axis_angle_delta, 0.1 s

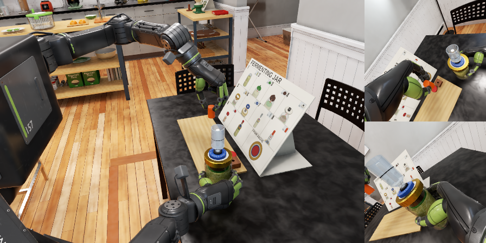R 519 19 90, 18 95 -27, 98 -18 0, 69, tips 15 6 125, 21 89 126, 4 90 126, -12 91 122, -28 87 109. L 527 148 247, 0 1 -100, -91 42 0, 15, tips 15 -32 124, 23 -60 125, 6 -63 125, -10 -43 56, -22 -42 51. Base. Camera 390 -559 610, 6 87 -50, 99 -10 -7

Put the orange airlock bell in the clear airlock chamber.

right position: 0.0 0.0 0.0; rotation: 0.95 -0.31 -0.09 0.1; gripper: 5.5; thumb: -0.1 2.8 -0.3; index: 0.0 -1.3 0.0; middle: 0.0 -0.9 -0.1; ring: 0.0 -0.4 0.0; little: 0.0 0.1 0.0
left position: -0.3 -4.5 3.0; rotation: -0.03 0.05 -1.00 2.0; gripper: 0.0; thumb: 0.0 -0.8 -0.2; index: 0.0 0.2 0.0; middle: 0.0 0.5 -0.2; ring: 0.0 0.0 0.0; little: 0.0 0.0 0.0
base: 0.0 0.0 0.0
